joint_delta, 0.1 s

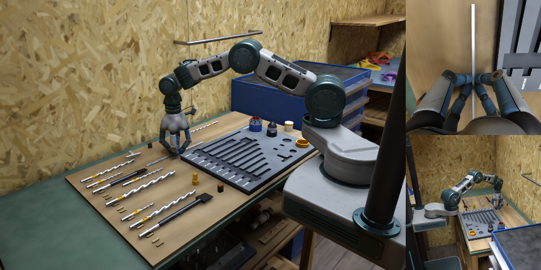R joints 33 -58 58 61 0 61 -108, 657 132 31, 0 0 -100, -69 72 0, 14, tips 0 -16 158, 17 0 157, 0 17 157, -17 0 157. Torso joints 580. Base. Camera -178 757 567, 67 -62 -42, -69 -73 -3

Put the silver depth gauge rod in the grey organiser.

R500500500500500500500491t500505500i495500500m500495500r505500500 B500500500
